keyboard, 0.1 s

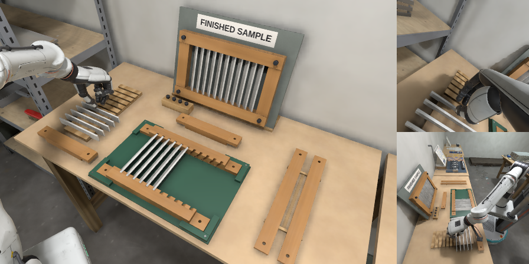R -395 665 820, 0 100 -1, 49 1 87, 8, tips 21 52 177, 33 81 178, 9 81 178, -14 57 94, -30 56 85. Base. Camera 736, 0 71 70, 100 0 0

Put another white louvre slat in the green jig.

> f5 x1
